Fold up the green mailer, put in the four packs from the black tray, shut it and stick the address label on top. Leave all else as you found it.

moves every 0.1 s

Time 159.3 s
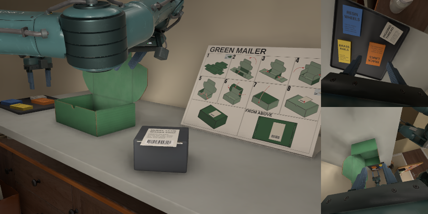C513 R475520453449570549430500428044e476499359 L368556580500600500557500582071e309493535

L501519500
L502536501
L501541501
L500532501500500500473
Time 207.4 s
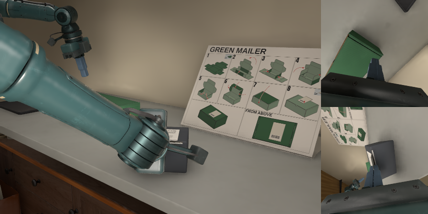C513 R499554403512532594497595468000e445492314 L430536530519596518535476590000e345474528

hold
Re503494503
L501500500
Re504490504
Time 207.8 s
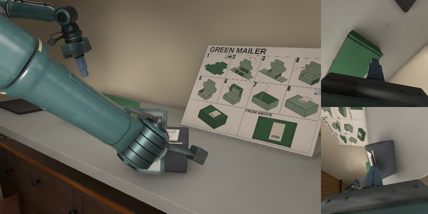C513 R499554403512532594497595468000e446490315 L430536530519596518535476590000e345474528

hold
Re505490505
Re506490506
hold
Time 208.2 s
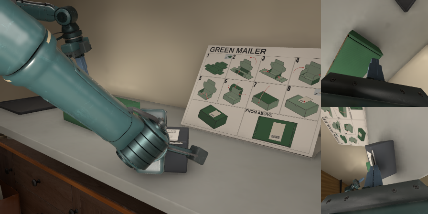C513 R499553403512532594497595468000e448487317 L430536530519596518535476590000e345474528

Re505492505
R500502498
R499493498e500485503
R499482497
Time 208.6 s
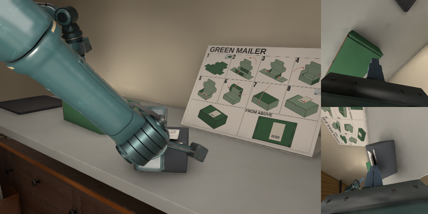C513 R499552403512533594496594467000e449483318 L431536530519597518535476590000e345474528

R499475496
R500472497
R500474498
R496473503500500501500
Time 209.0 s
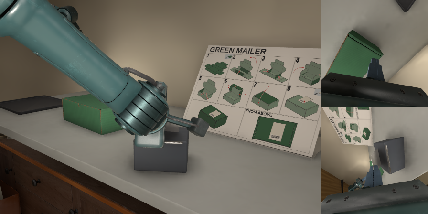C513 R499540402512534593496594466000e445476317 L430536530519596518535476590000e345474528

R485471520
R476473539
R473484554
R475495561
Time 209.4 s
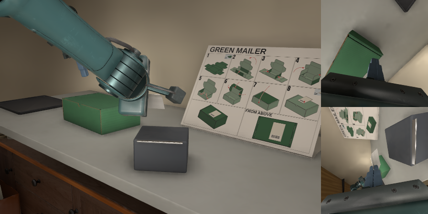C513 R489531420512534593495594466000e443473317 L430536530519596518535476590000e345474528

R475500563
R475500562500501500500
R473500561500506500500
R472500558500510500500
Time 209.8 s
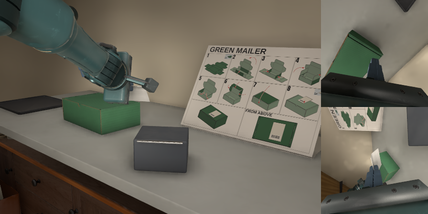C513 R479531446517534593494594467000e456487324 L430536530519596518535476590000e345474528

R472501551500513500500e526578532
R474502544500514500500e518589543
R474501542500515500500e510592559
R474501543499515500500
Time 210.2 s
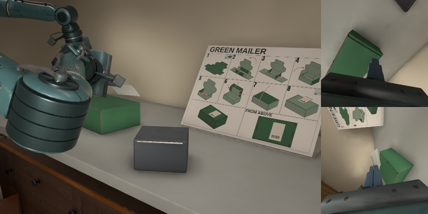C513 R467532466535534587487594469000e464522341 L430536530519596518535476590000e345474528

R473501544500514500500
R472502546500515501500
R470502547500516501500
R468501551499517500500
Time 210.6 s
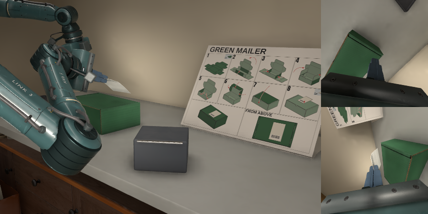C513 R456532485553534578480594472000e459547379 L430536530519596518535476590000e345474528

R466501552499517500500
R470501544500514500500
R478500531500510500500
R489500517500506500500
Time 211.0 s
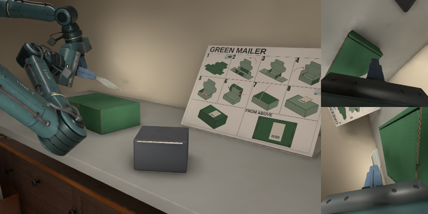C513 R445532502567534566476594476000e445551410 L430536530519596518535476590000e345474528

R495500508
hold
hold
hold
R500501500e506495501
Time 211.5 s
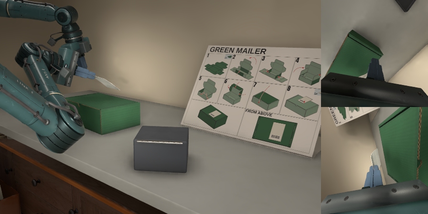C513 R444532503568534565476594476000e443550413 L430536530519596518535476590000e345474528

Re516485502
R500500500e523477504
Re525472505
R499500500e523470505
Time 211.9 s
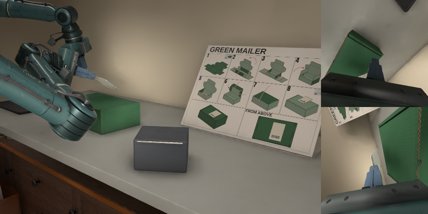C513 R444532503568534565476594476000e452542414 L430536530519597518535476590000e345474528

Re521469505
Re518471505
R501501500
hold
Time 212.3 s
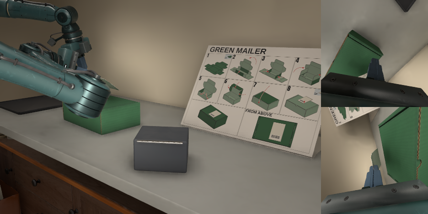C513 R444532503568534565476594477000e459531416 L430536530519597518535476590000e345474528

hold
R500501500
R500507497500499501500e503500495
R500513495500498501500
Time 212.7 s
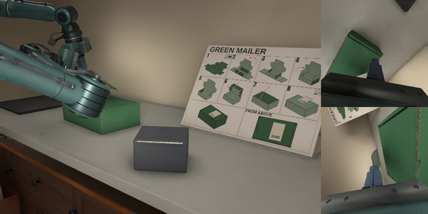C513 R444534503567534566475594476000e459532415 L430536530519596518535476590000e345474528

R500516495
R499517497 L503501499
R498517498 L518506492500499500500e520500492
R498517497 L536511484e538503484
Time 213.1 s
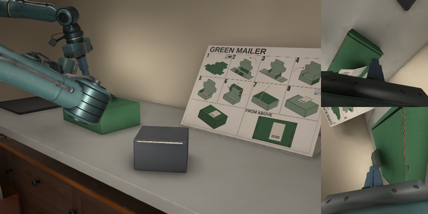C513 R444541501566535567475594476000e459534412 L433537529519596518535476591000e348474527

R498517496 L545514479500499500500
R497517496 L544515479500499500500
R495517496 L538522478
R495516496 L531529478
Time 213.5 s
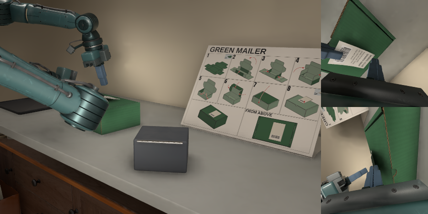C513 R442548500566535567475594476000e458538410 L451544519519597518534477591000e367480517

R498510498 L518527486
R499503499 L506520495
L500514501
L499511500
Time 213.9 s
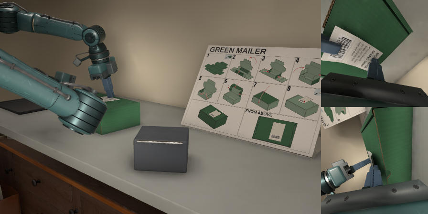C513 R442550499566534567476594476000e457539409 L456553516519596518534476591000e372485514

L500508500
L500508501
Le501500499
hold
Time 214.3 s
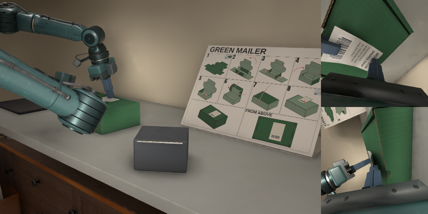C513 R442550499566534567476594475000e457539409 L456553516519596518534476591000e372485514

hold
R499499499500500500514
R498497498500500500516
R494496494
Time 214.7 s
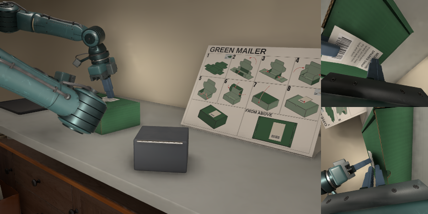C513 R441550498566534567476594475012e457539409 L456553516519596518534476591000e372485514

R490497490
R486498486
R487497481499500501513 L500506500
R505493474495500505500e511495486 L500498500
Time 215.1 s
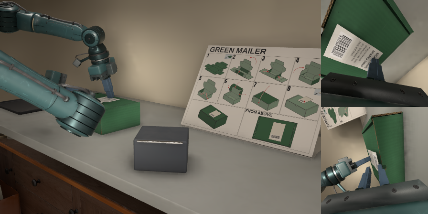C513 R436548492566535567476594475025e456540408 L456553516519596518534476591000e372485514

R527488468490500510517e524486472 L498490499
R540483467487500513500e528480465 L490490491
R541480470486500513517e526477465 L483496483
R542479474485500514500e522474469 L487506487
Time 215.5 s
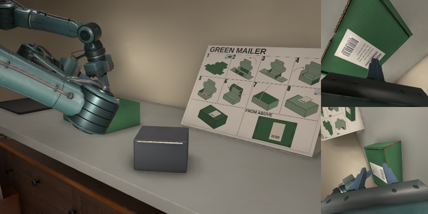C513 R450542479558556559461583460051e467533395 L452550512519596518534476591000e369482516

R543479476485500514517e519473472 L495512495
R542480477484500515500e516473477 L499513499
R541480478483500516516
R540480480482500517500e512468489 L500498500
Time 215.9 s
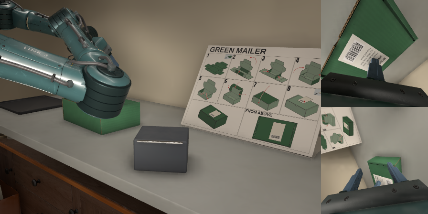C513 R467533469543579543444561444076e474522385 L450553511520596519534476591000e368482516

R537481482483500516500e512463491 L498489498499500501500
R522487488490500511500e508472493 L490489490
R507495495e503489496 L482496483
R500500499e500499500 L486506487
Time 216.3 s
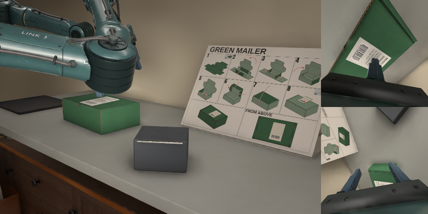C513 R477527463529591530436542436080e477511382 L446550507519597518534476591000e366479518

L495512495
L500513499
hold
L500496500
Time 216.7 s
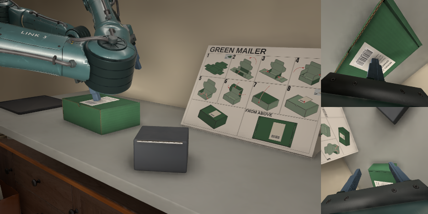C513 R477527464529591530436542436080e477511382 L445553506519596518534476591000e366480518

L499488498
L491488490
L482496482e492489503
L486507487
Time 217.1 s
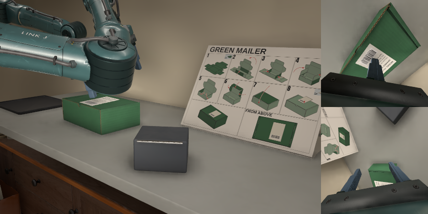C513 R477527464529591530436542436080e477511382 L441550502519597518534476591000e363477519

L495513495
L500513500
L500505500500500500515
L497487503
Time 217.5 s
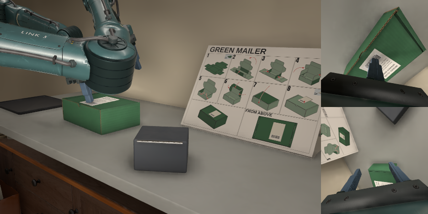C513 R477527464530591530436542436080e477511382 L440554501519596518534476591000e363478519

L493471506500500500529
L486466513500500500500
L479472518500500500527e474484510
L475477521e470486511
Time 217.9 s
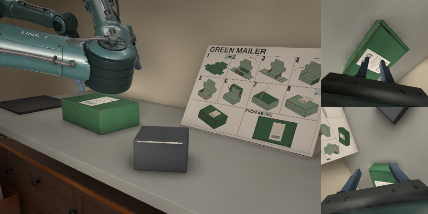C513 R477527464529591530436542436080e477511382 L434542506519596518534476591035e355472523

L475478521500500500523e470488510
L476478521
L476478521500500500520
L475478521
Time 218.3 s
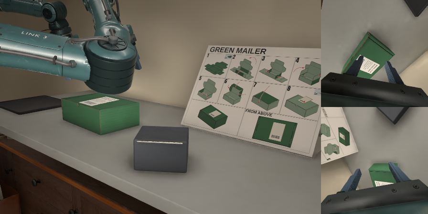C513 R477527464529591530436542436080e477511382 L424533515519596518534476591067e342468527

L476479520500500501512
L482483516
R500500500 L488489511
L493494506
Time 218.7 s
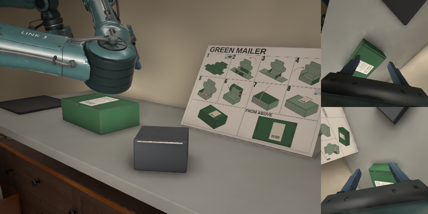C513 R477527464529591530436542436080e477511382 L416525522519597518534477591079e333467529

L497497503e496496499
hold
hold
hold
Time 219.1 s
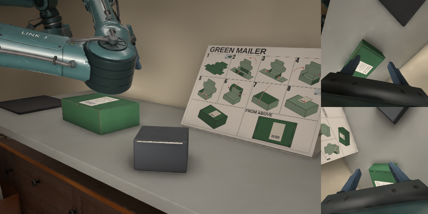C513 R477527464529591530436542436080e477511382 L415525522519597518534477591079e332466529

hold
hold
hold
L500501499
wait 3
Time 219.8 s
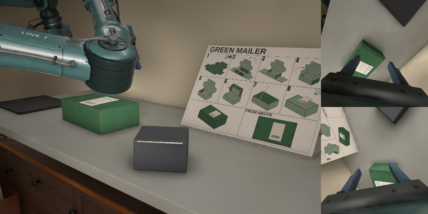C513 R477527464529591530436542436080e477511382 L415525522518597518534477591079e332466529

hold
hold
hold
hold
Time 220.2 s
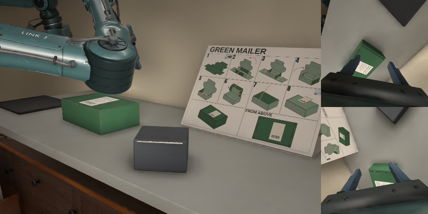C513 R477527464529591530436542436080e477511382 L415525522518597518534477591079e332466529

hold
hold
hold
hold
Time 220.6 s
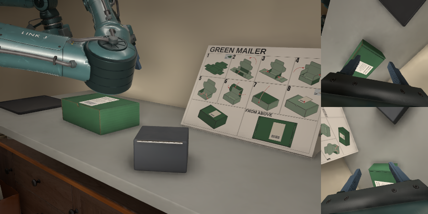C513 R477527464529591530436542436080e477511382 L415525522518597518534477591079e332466529

done
